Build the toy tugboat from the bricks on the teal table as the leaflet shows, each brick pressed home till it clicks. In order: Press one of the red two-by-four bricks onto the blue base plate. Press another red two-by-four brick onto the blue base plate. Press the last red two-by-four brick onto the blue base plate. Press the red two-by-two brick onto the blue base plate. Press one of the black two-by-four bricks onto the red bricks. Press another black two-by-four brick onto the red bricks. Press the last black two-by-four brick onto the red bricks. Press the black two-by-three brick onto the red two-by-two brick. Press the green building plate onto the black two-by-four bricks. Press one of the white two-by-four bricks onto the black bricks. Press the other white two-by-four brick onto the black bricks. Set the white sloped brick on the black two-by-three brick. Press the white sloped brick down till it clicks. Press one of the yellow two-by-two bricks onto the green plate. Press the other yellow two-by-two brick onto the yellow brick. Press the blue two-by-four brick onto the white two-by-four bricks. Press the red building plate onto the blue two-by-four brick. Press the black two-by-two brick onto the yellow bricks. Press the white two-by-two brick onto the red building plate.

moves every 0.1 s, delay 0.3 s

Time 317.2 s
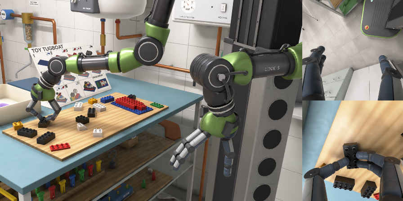C519 R401624539500600500600500504015t500484629i512516630m488516630e502548529 L536597416473596492592528526126t500575645i512426647m488426647e615523440

R535480535500486500500
R548487547500481500500
R555493555500478500500
R558495558500477500500
R559497560500478500500
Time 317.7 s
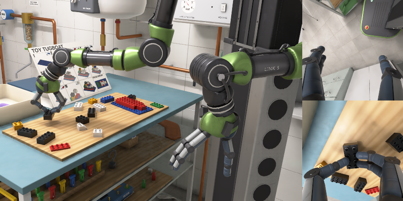C519 R408616546500600500599500515015t500484629i512516630m488516630e511549530 L536597416473596492592528526126t500575645i512426647m488426647e615523440

R560497560500479499500
R560497561500480499500
R560497561500481499500
R560498561500482499500
R560498561500483499500
